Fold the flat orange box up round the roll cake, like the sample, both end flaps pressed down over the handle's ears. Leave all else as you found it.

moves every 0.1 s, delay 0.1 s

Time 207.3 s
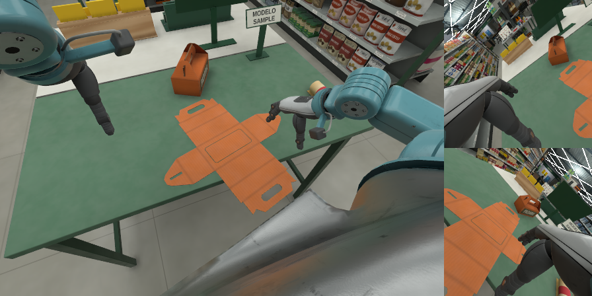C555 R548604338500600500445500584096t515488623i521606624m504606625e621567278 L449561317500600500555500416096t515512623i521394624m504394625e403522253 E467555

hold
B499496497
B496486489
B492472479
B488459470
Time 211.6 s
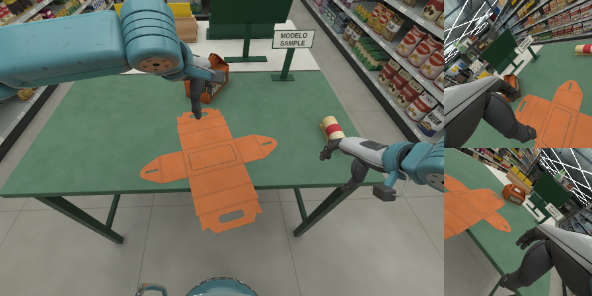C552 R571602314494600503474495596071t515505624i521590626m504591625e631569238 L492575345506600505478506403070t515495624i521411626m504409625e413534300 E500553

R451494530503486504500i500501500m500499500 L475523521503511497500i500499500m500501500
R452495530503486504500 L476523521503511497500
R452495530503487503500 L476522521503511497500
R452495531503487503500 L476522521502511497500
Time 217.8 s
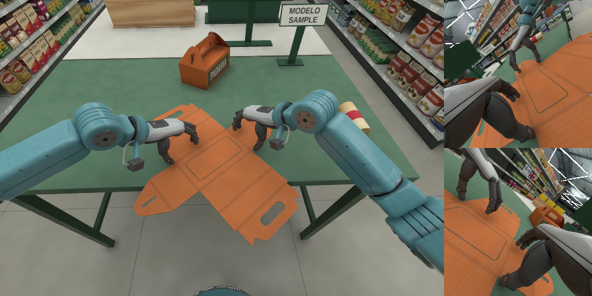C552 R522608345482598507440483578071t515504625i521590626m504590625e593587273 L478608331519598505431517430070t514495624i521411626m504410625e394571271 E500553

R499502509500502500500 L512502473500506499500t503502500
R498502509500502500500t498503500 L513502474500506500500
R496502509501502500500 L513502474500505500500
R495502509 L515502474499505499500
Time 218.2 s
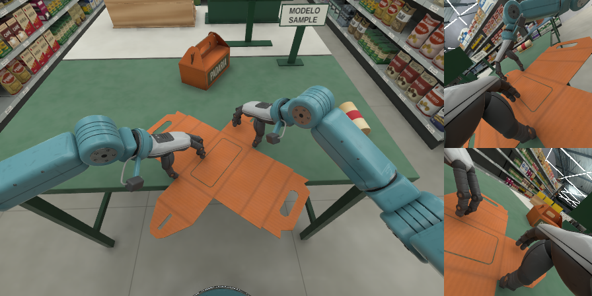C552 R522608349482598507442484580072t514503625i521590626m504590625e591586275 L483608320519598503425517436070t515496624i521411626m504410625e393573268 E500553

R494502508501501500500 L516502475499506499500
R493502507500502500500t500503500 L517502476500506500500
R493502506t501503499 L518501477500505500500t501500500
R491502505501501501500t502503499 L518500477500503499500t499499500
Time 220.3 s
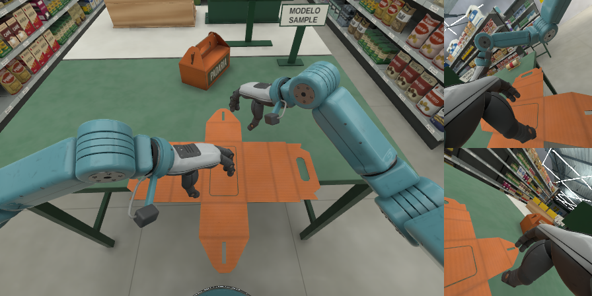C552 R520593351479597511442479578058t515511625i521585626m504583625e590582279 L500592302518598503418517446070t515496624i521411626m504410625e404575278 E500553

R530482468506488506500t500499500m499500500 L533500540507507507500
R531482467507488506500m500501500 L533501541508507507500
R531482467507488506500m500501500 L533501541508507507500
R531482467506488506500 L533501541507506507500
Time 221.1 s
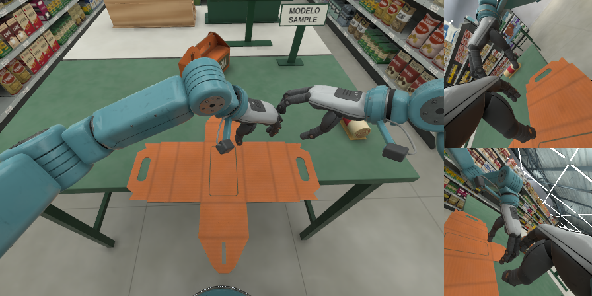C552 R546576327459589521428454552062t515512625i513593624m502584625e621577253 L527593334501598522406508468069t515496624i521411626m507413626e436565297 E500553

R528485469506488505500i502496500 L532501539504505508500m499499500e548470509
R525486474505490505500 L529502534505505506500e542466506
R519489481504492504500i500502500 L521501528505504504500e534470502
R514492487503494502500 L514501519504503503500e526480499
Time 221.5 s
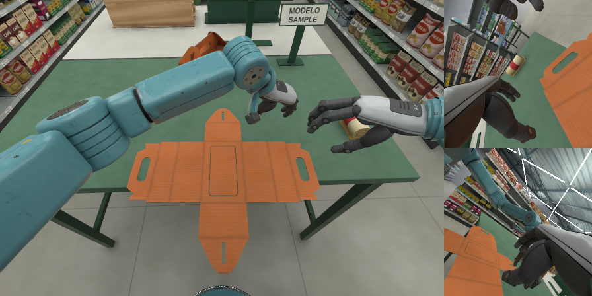C552 R556570311449584520423445534055t515512625i521580625m504582625e627575239 L540592352494595530403501476070t515496624i521411626m504410625e456553300 E500553

R508496493501497501500i500501500 L507501510e514490499
hold
L500500501
hold
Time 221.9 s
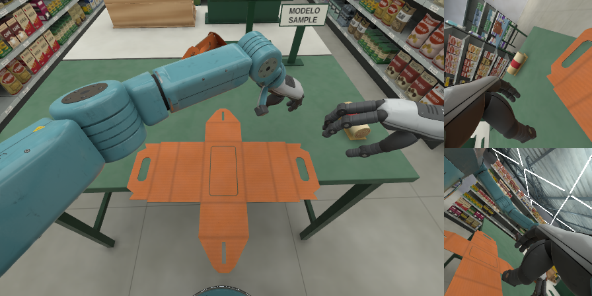C552 R559568308446582520423443528055t515512625i521581625m504582625e627576235 L543593357492594533402499478070t515496624i521411626m504410625e463547300 E500553

hold
B502497498
B506487490
R501501501 B511472481
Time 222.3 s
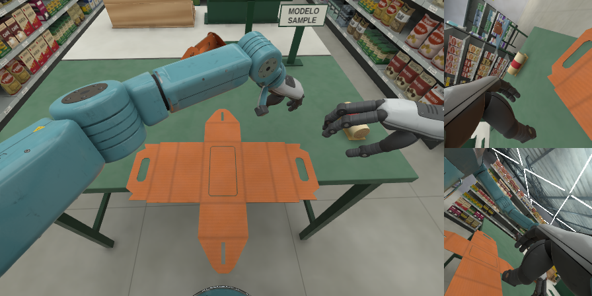C552 R560568308447582520423443528055t515512625i521581625m504582625e627576236 L544592358492594533402500478070t515496624i521411626m504410625e463547300 E500553

B515459472
B518451467
B519448465
B518451466
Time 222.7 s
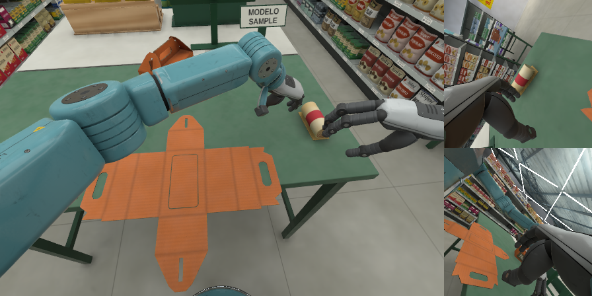C552 R559568308446582520423443528055t515512625i521581625m504582625e623576236 L544593357492594533402500478070t515496624i521411626m504410625e459548298 E500553

B515458471
B511470479
B506484489
hold
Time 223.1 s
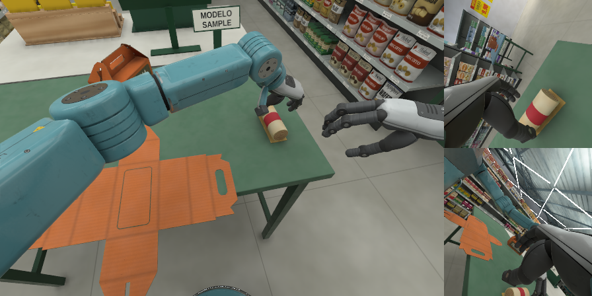C552 R559568308446582520423443528055t515512625i521581625m504582625e625576236 L543593357492594533402499478070t515496624i521411626m504410625e461547299 E500553

hold
hold
hold
hold
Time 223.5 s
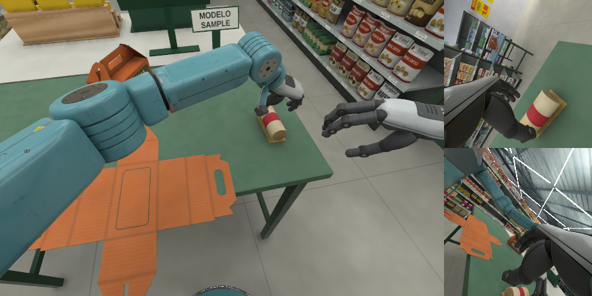C552 R559568308446582520423443528055t515512625i521581625m504582625e627576236 L543593358492594533402500478070t515496624i521411626m504410625e463547300 E500553

hold
hold
L499510502e500501500
L498520504e500503499
L498525503e502507498
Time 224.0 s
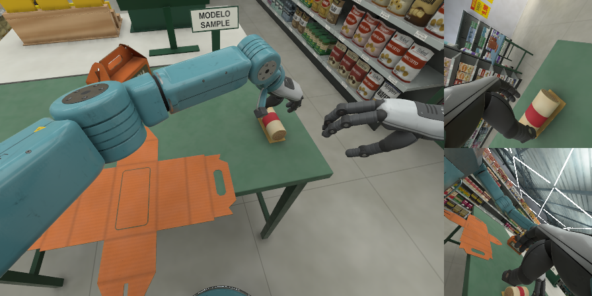C552 R559568308446582520423443528055t515512625i521581625m504582625e627576236 L543595358492594533402500478070t515496624i521411626m504410625e463547300 E500553

L499524501
L500523500
L500521500
L500513501
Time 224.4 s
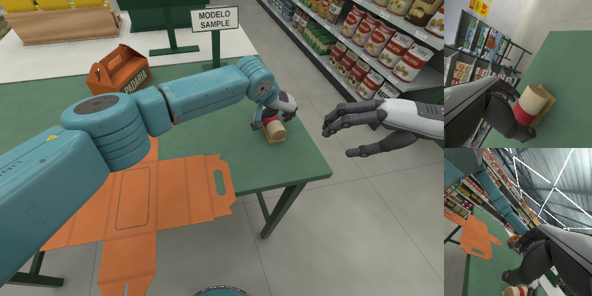C552 R559568308446582520423443528055t515512625i521581625m504582625e627576236 L543605359492594533402500478070t515496624i521411626m504410625e464551299 E500553

L500505500
hold
hold
L500500500500499500500
hold
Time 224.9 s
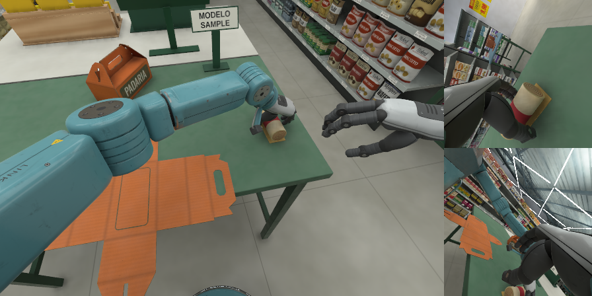C552 R559568308446582520423443528055t515512625i521581625m504582625e627576236 L543608359492594533402500478070t515496624i521411626m504410625e465553298 E500553

hold
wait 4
L500499500
hold
hold
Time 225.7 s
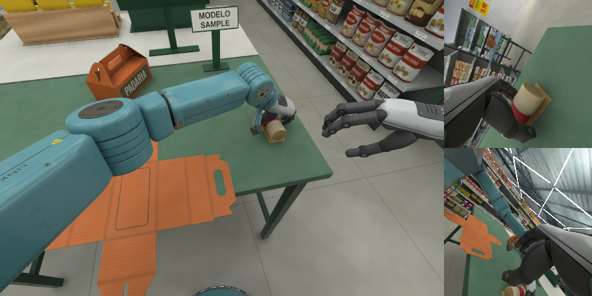C552 R559568308446582520423443528055t515512625i521581625m504582625e627576236 L543607359492594533403500477070t515496624i521411626m504410625e465553298 E500553

hold
Lt500495500i500504500m500505500
hold
Lt500495500i500504500m500505500
Lt500495500i500504500m500505500
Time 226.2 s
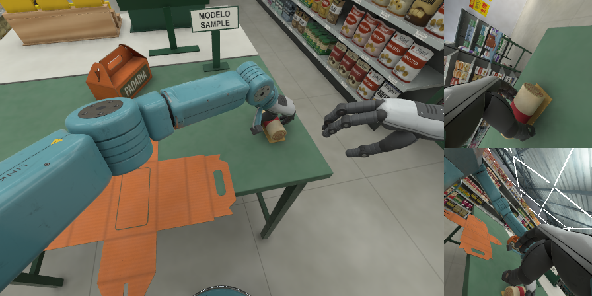C552 R559568308446582520423443528055t515512625i521581625m504582625e627576236 L543607359492594533403500477063t515492624i521414626m504414625e465553298 E500553

Lt500495500i500505500m500505500
Lm500505500
Lt500496500i500505500m500505500
Lt500496500i500505500m500505500
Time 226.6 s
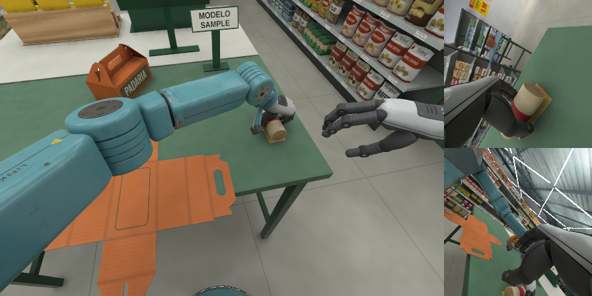C552 R559568308446582520423443528055t515512625i521581625m504582625e627576236 L543607359492594533403500477052t515487624i521419626m504420626e465553298 E500553

Lt500496500i500505500m500505500
Lt500496500i500505500m500505500
Lt500496500i500505500m500505500
Lt500501500i500506500m500500499
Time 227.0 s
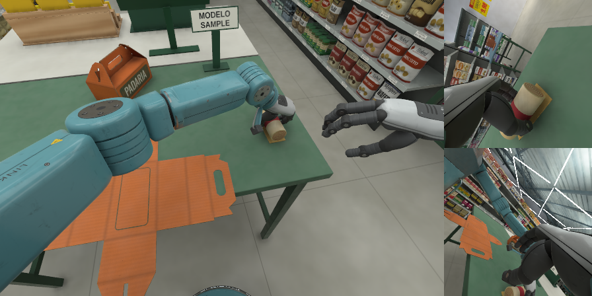C552 R559568308446582520423443528055t515512625i521581625m504582625e627576236 L543607359492594533403500477044t516484624i521425626m504425626e465553298 E500553

Lt500499500i500501500m500501500
Lt500494499i500503499m500502499
Lt500488498i500504498m500504499
Lt501486498i500507499m500505499
Lt501488498i500507499
Lm500505499
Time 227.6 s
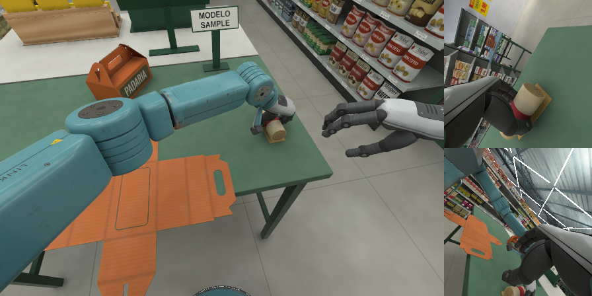C552 R559568308446582520423443528055t515512625i521581625m504582625e627576236 L543607359492594533403500477040t515482624i521427625m504426625e465553298 E500553

hold
hold
L500489500
L499477499
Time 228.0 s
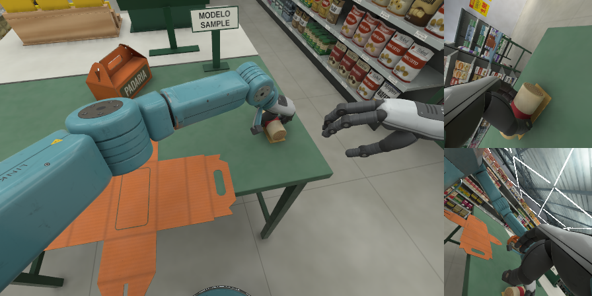C552 R559568308446582520423443528055t515512625i521581625m504582625e627576236 L543607358492594533403500477039t516481624i521428625m504427625e465553298 E500553

L495470495500501500500
L489471489500502500500e475484509
L479479480500504500500e460487509
L470490470500506500500e450494507
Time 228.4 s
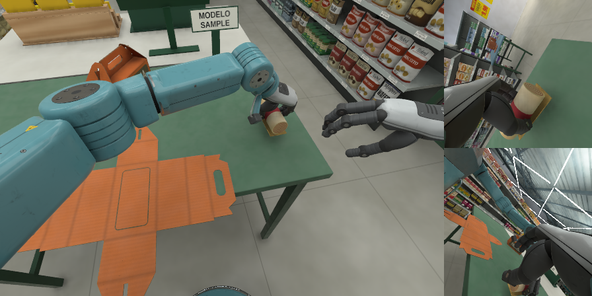C552 R559568308446582520423443528055t515512625i521581625m504582625e627576236 L540596355493594534402500479039t516481624i521428625m504427625e459548301 E500553

L464498464500507500500
L462501462499507500500
L461503461499507500500
L461503461499507500500
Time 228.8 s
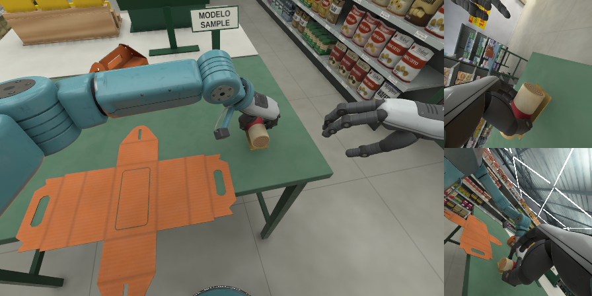C552 R559568308446582520423443528055t515512625i521581625m504582625e627576236 L525594341496594534401500489039t516481624i521428625m504427625e437547302 E500553

L462503463499507500500t499489499i499507499
L465503466499507501500
L473502473499505501500
L482502480499504500500e479497491
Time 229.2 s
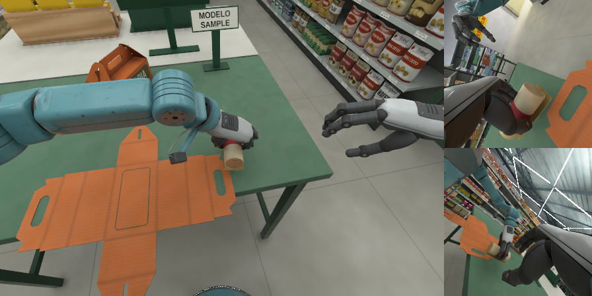C552 R559568308446582520423443528055t515512625i521581625m504582625e627576236 L510596326500594535400500499039t516482624i521428625m504427625e417549297 E500553

L490501490
hold
L500500500
hold
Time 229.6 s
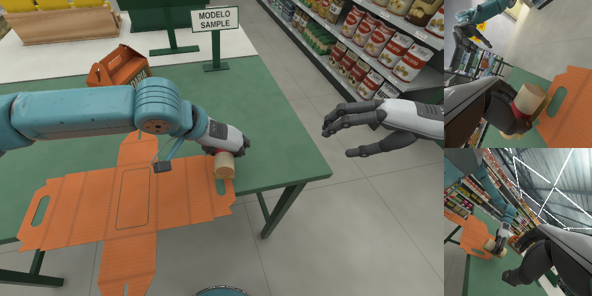C552 R559568308446582520423443528055t515512625i521581625m504582625e627576236 L506596322501594534400500501039t515482625i521428625m504427625e411548295 E500553

hold
B498504503
B493514510
B487527520
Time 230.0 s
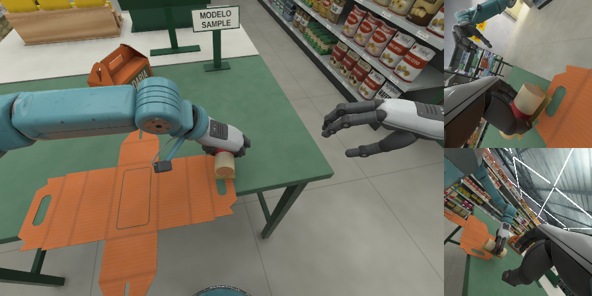C552 R559569308446582520423443528055t515512625i521581625m504582625e627576235 L506596322500594534400500501039t515482625i521428625m504427625e412548295 E500553

B481539529
B477546535
B475549537
B476547536
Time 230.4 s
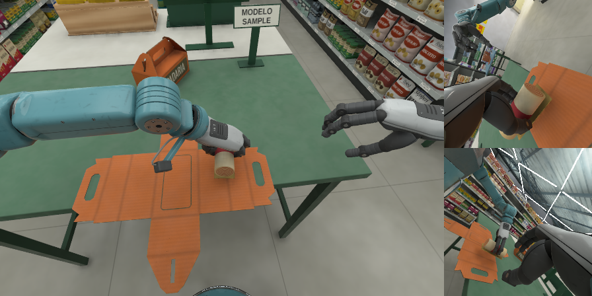C552 R559568308446582520423443528055t515512625i521581625m504582625e630576235 L506596322501594534400500501039t515482625i521428625m504427625e416548298 E500553

B480540531
B486529522
B493515512
hold
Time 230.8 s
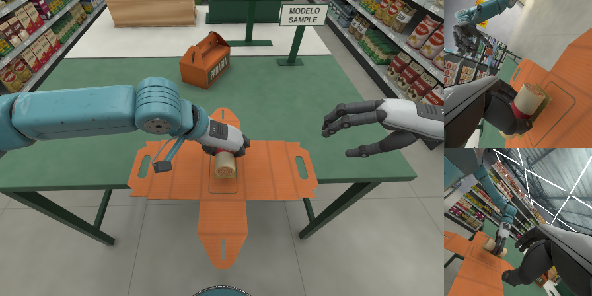C552 R560568308447582520423443528055t515512625i521581625m504582625e628576236 L507596323501594534400501501039t515482625i521428625m504427625e414549296 E500553

L502500500500500501500
hold
hold
hold
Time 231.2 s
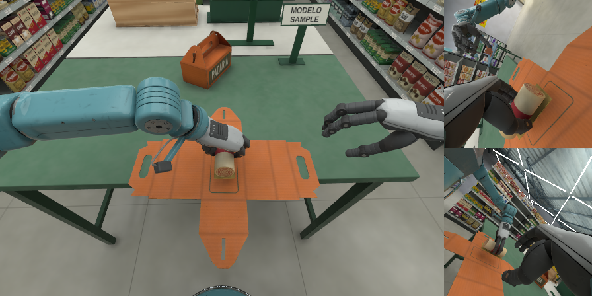C552 R559568308446582520423443528055t515512625i521581625m504582625e627576236 L506596322500594534400500501039t515482625i521428625m504427625e412548295 E500553

hold
R505507497503500503500 L501508500
R510516493506500507500 L501517501
R515525489508500511500 L501520501
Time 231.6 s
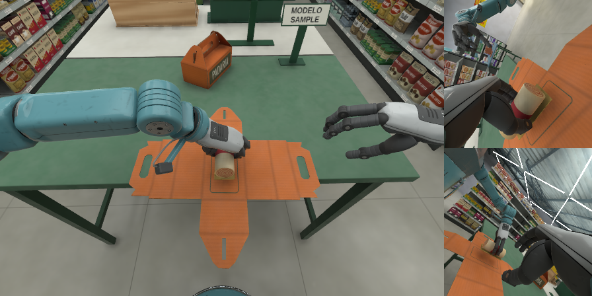C552 R561570307444580522425440527055t515512625i521581625m504582625e626577234 L507599322500594534400500501039t515482625i521428625m504427625e412549295 E500553

R519530487510500513500 L501517501
R521534486511501515500 L501513500
R521536485512501515500 L500509500
R520536486512500515500 L500507500
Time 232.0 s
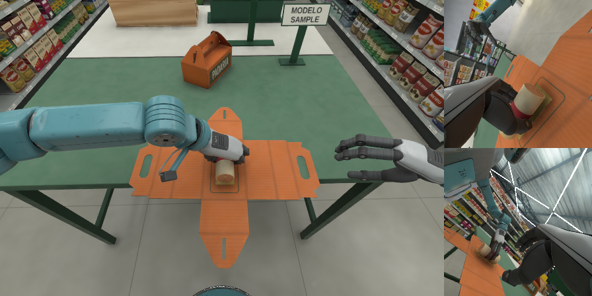C552 R568582302430563533439423517055t515512625i521581625m504582625e613591220 L507605323500594534400500501039t515482625i521428625m504427625e413553294 E500553

R519536488512500515500 L500506500
R515535491511500514500 L500504500
R510535494508500513500
R504536500505499512500
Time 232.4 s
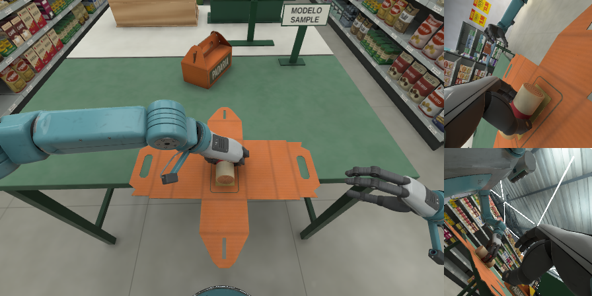C552 R575596298419540543457410503055t515512625i521581625m504582625e600599215 L507607323500594534400500501039t515482624i520428625m504427625e413555294 E500553

R499537504502499511500
R496533506500500509500
R495527506499500507500
R497516504499500504500
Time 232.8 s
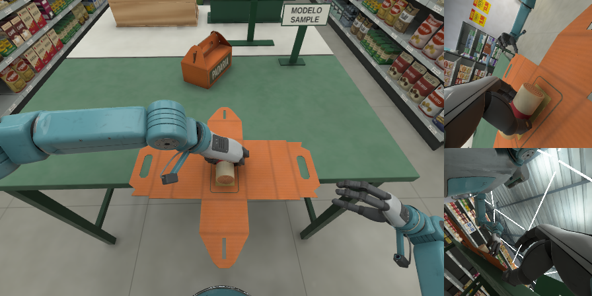C552 R574610299414525544472404500055t515512625i521581625m504582625e593603221 L507607323500594534400500501039t515481624i520428625m504427625e413555294 E500553

hold
hold
hold
R500500500
